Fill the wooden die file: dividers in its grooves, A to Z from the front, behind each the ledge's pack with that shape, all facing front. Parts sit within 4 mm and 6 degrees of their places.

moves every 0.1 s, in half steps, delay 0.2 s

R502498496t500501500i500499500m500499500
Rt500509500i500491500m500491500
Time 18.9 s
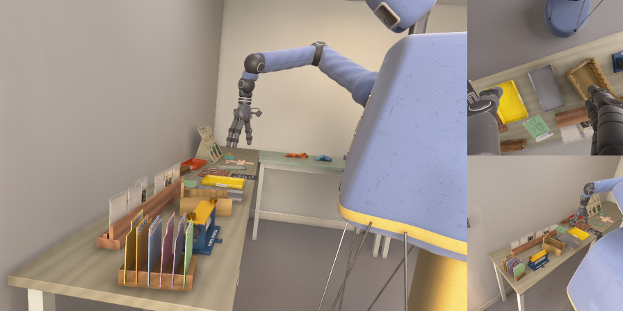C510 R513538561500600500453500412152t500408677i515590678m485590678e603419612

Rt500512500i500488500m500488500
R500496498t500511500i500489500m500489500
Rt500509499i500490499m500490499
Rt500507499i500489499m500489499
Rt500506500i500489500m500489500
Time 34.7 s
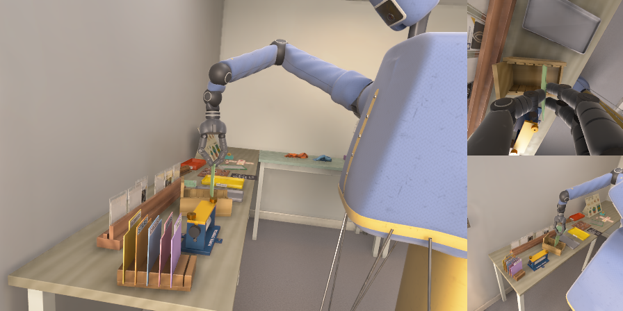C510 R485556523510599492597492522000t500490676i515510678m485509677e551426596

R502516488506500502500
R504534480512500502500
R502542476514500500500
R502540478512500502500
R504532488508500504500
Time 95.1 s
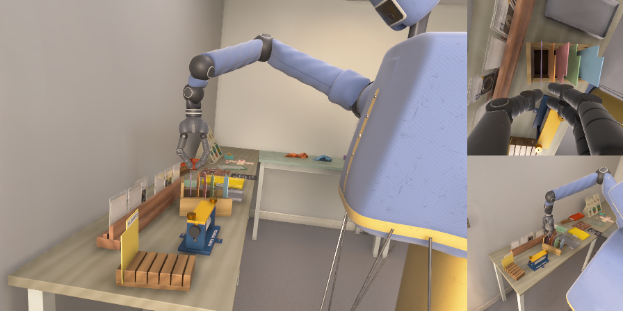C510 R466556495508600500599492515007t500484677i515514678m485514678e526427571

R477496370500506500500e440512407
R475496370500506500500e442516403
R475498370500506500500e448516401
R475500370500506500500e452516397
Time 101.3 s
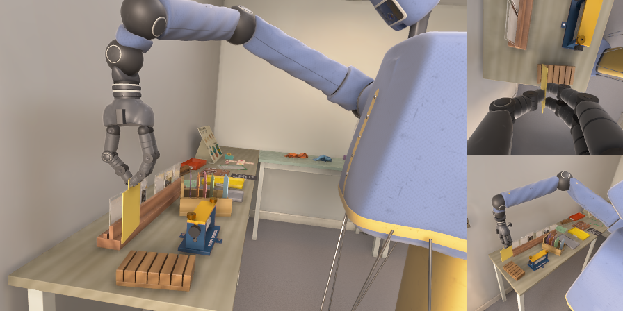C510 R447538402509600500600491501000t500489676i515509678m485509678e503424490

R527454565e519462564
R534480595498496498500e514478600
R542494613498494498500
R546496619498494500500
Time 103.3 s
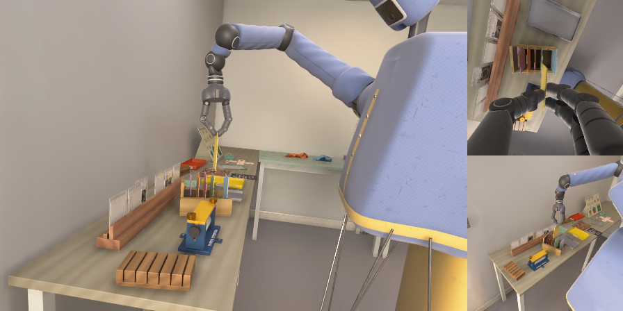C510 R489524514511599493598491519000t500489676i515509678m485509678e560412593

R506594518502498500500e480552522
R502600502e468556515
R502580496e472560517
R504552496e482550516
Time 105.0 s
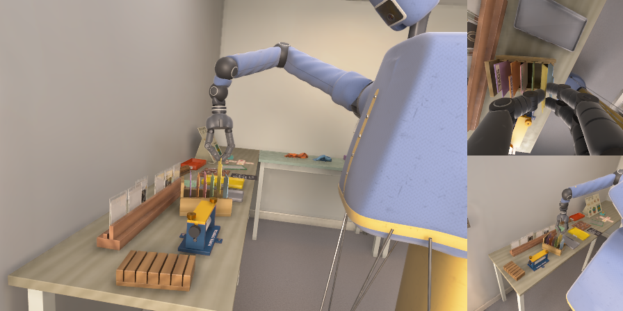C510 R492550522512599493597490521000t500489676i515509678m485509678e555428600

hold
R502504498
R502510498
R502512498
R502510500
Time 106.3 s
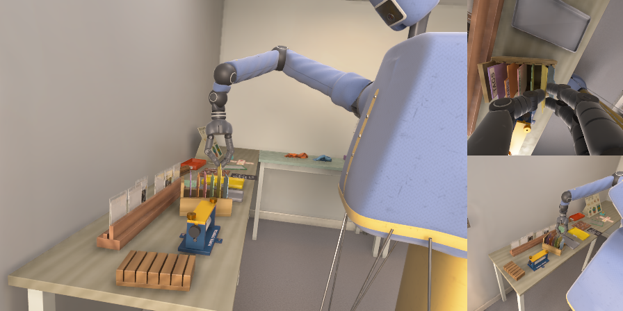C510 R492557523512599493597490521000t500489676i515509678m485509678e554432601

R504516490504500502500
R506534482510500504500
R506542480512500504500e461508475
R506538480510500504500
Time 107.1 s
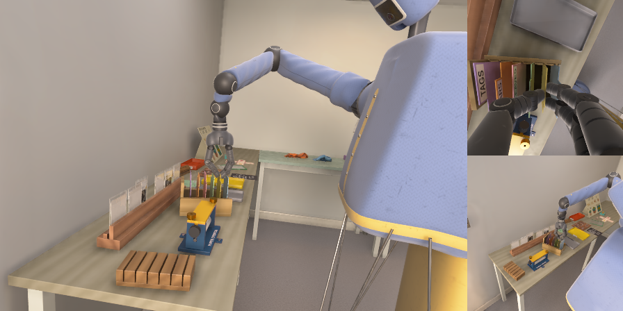C510 R493568520507600501598493520000t500489676i515509678m485509678e546434596

R500500496500500502500
hold
Rt500495500i500504500m500504500
Rt500495499
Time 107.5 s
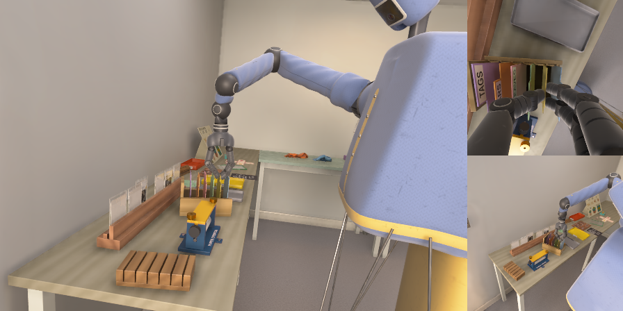C510 R493568520506600501598494520000t500489676i515509678m485509678e546435597

hold
Rt500495500i500504500m500505500
Rt500493501i500505500
Rt500492503i500506501m500506501
hold
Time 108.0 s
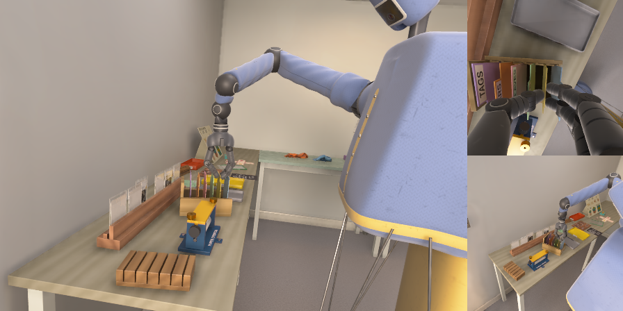C510 R493568520506600501598494520003t500487674i515512676m485511676e546435597

hold
hold
hold
hold
Rt500499502i500500501m500500501
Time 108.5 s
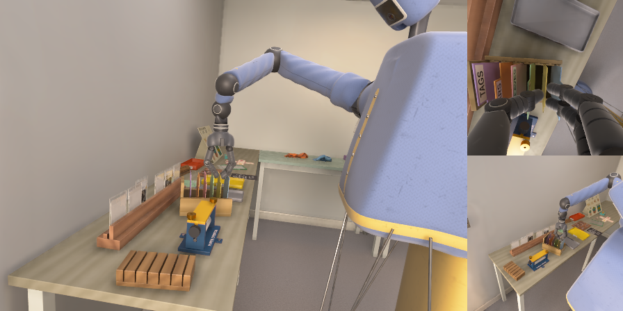C510 R493568520506600501598494520004t500486674i515512676m485512676e546435597

Rt500500502i500498501m500499501
R502500498t500501502i500497501m500497501
R502496498t500500502
R502492498t500498502i500500501m500500501
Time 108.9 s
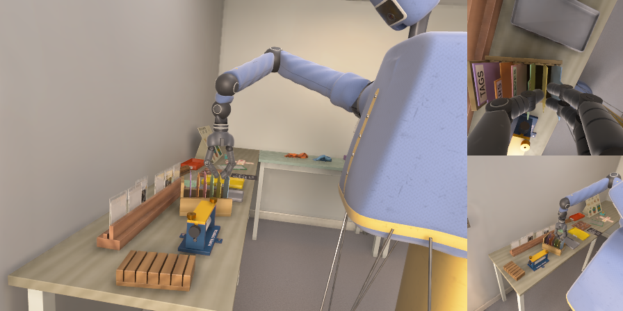C510 R493568520506600501598494520002t500487675i515511677m485511677e546435597

R502490496t500497501i500502501m500502501
R502490496t500496499m500503500
R502490498t500498499i500502500
R502490498i500502500m500502500
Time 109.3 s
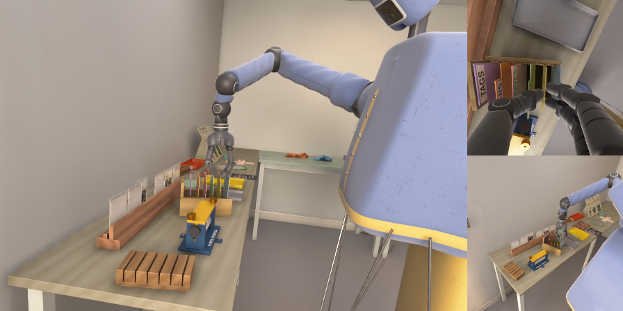C510 R493567520506600501598494520004t500485677i515511678m485511678e547434597

Ri500502500
Rm500501500
Rm500501500
Ri500501500
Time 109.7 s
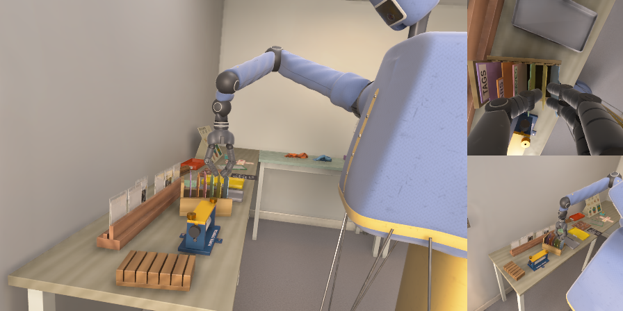C510 R493566520506600501598494520008t500484676i515514678m485513678e547434597

R502492498t500494500i500507500m500507500
R502474498t500485500i500516500m500516500
R496458494500504500500t500478500i500523500m500523500
R482450488500516500500t500474500i500527500m500527500e506478494
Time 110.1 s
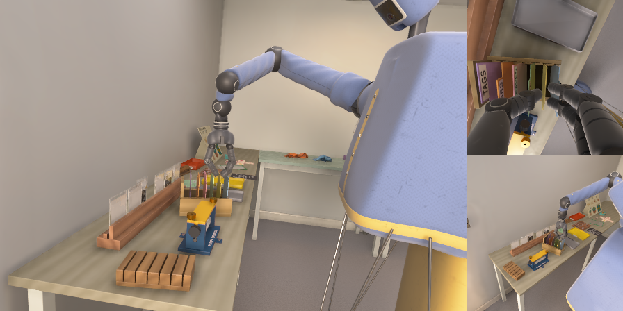C510 R493564520506600501598494520019t500478677i515520678m485520678e548433597

R462456481500532500500t500473500i500528500m500528500e492482484
R439474469500550502500t500477500i500524500m500524500e469500475
R423492464500564502500e455516469
R417500462500570502500e449522465
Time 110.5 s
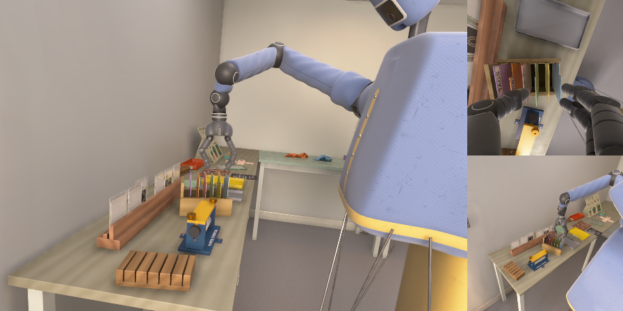C510 R487556517506600500600494503075t500450677i515548679m485548678e545429593

R415498462500572504500
R415496460502572504500
R417496460502570504500
R417498460502572504500e447524453
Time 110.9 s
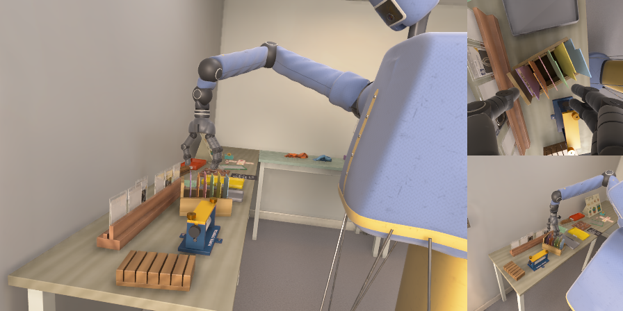C510 R466556509504600498585496447096t500440677i515559678m485559678e534433585

R415498460502572504500e447526451
R415498460502572502500e447524445
R417498460502570502500e451502433
R415496458502572504500e453498427
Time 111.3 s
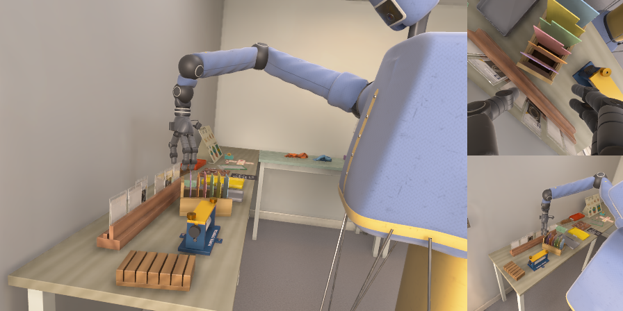C510 R447556500502600498545497411097t500440677i515559678m485559678e522438573

R415496460504572504500e451514429
R419504462504568502500e449534431
R431514467502558502500e457522433
R456532477502540502500e471514449
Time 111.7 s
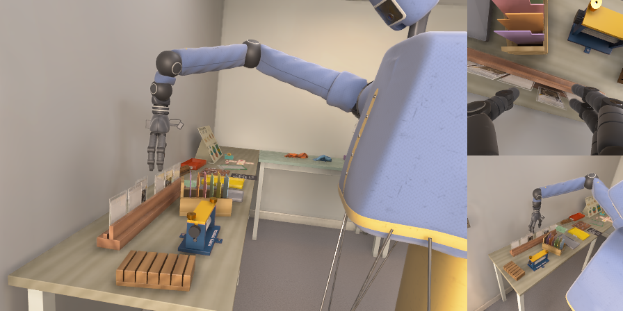C510 R431556493501600499500499400097t500440677i515559678m485559678e512440557

R478534488502520502500e481518472
R494522494500508502500e490518490
R500506498
R502500498
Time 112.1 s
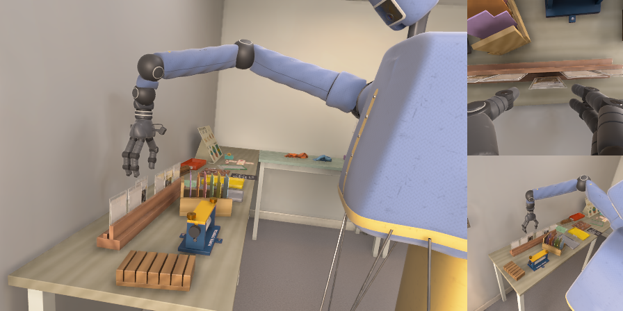C510 R422562489501600500474501403097t500440677i515559678m485559678e507442550

hold
hold
hold
hold
hold
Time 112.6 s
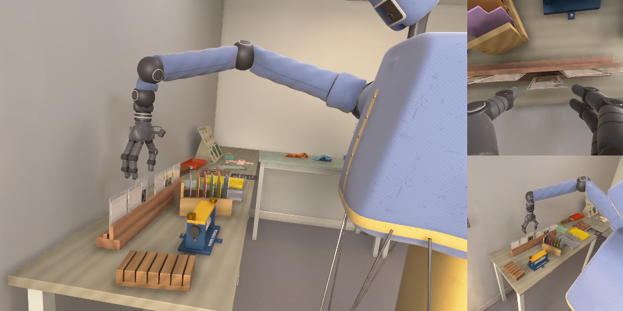C510 R422563489500600500474500403097t500440677i515559678m485559678e507442550

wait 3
R500506496
R498514494500502500500
R498522494
R500524496
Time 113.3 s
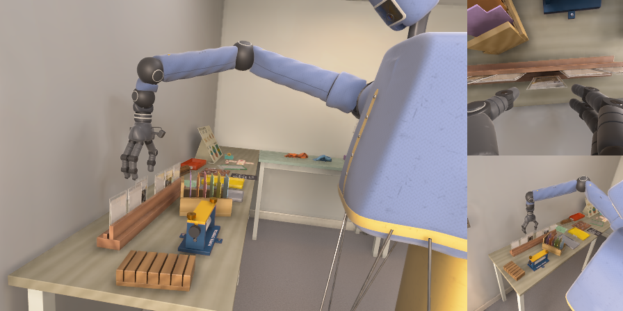C510 R422565489500600500473500404097t500440677i515559678m485559678e507444549

R502524498
R502522498
R502514496
R502504496
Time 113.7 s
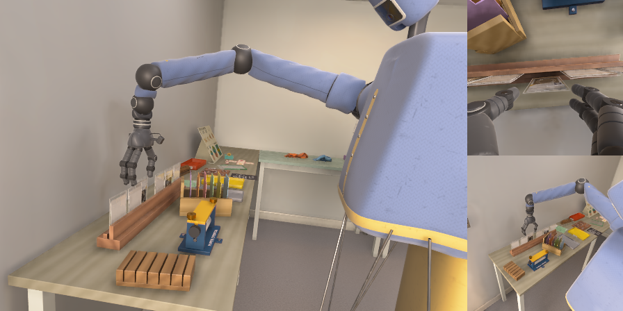C510 R421570489500600500473500404097t500440677i515559678m485559678e505447549

hold
hold
Rt500507500i500496500m500506500
hold
hold
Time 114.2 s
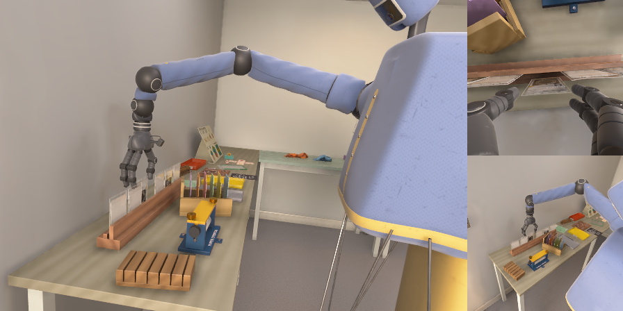C510 R421571489500600500473500404096t500441677i515559678m485560678e505448550

R502498498t500503500i500498500m500506500
Rt500502500m500506499
hold
Rm500504500
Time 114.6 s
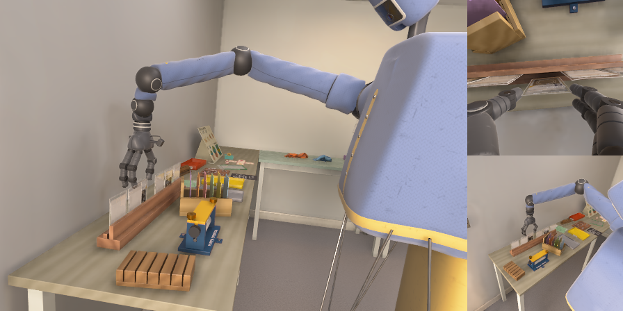C510 R421571489500600500473500404092t500447677i515555678m485567678e505448550

Rt500502500
Rt500503499i500498499m500502500
Rm500502500
Rm500502500
Rt500503500
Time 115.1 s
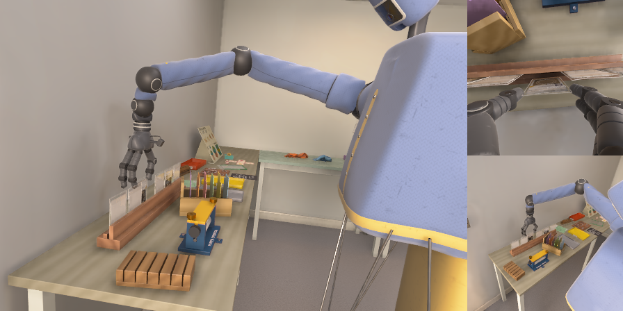C510 R421571489500600500473500404092t500449676i515555678m485572678e505448550

Ri500497501m500502500
R502494498i500498501m500502500
R502490498
R502478498m500502500
